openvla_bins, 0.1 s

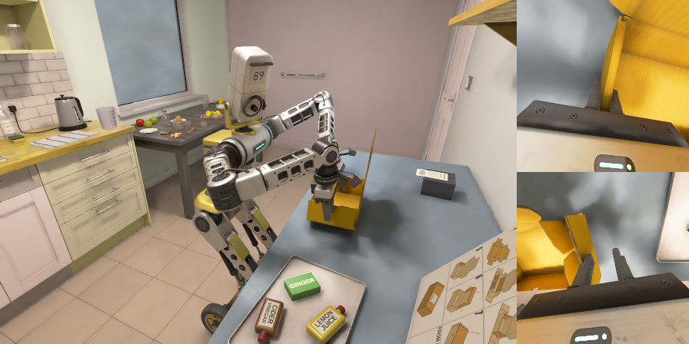R 219 128 856, 17 87 47, -40 49 -77, 35. L 370 68 1176, 44 88 18, -42 38 -83, 9. Base. Camera 1434, -2 -91 -42

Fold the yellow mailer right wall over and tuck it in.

133 122 138 135 131 120 128 128 128 128 128 128 128 10 128 128 128
